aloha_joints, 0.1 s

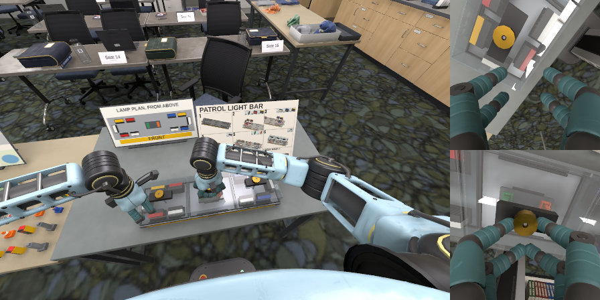R joints 50 16 -74 100 52 -99 151, 382 4 964, -1 0 -100, 25 -97 0, 22, tips 18 -19 131, 19 20 131, -19 6 126, -19 -6 126. L joints 73 68 -95 131 -108 79 -83, 343 221 1000, 0 0 -100, -85 -53 1, 43, tips 19 30 131, 19 -30 131, -19 -30 131, -19 29 131. Torso joints 838. Base. Camera 127 -9 1530, 60 -9 -79, -15 -99 0
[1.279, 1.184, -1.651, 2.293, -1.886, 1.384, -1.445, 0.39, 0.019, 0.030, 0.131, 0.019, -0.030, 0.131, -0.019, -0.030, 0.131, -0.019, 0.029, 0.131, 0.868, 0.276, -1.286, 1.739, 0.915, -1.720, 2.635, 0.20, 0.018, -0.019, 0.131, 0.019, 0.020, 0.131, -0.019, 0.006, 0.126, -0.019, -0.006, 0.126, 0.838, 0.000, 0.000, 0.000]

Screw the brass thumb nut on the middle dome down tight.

[1.278, 1.183, -1.652, 2.292, -1.888, 1.383, -1.445, 0.39, 0.018, 0.030, 0.131, 0.019, -0.030, 0.131, -0.019, -0.030, 0.131, -0.019, 0.030, 0.131, 0.840, 0.256, -1.260, 1.733, 0.885, -1.741, 2.857, 0.07, 0.018, -0.004, 0.126, 0.018, -0.002, 0.122, -0.019, 0.000, 0.123, -0.019, 0.001, 0.123, 0.838, 0.000, 0.000, 0.000]
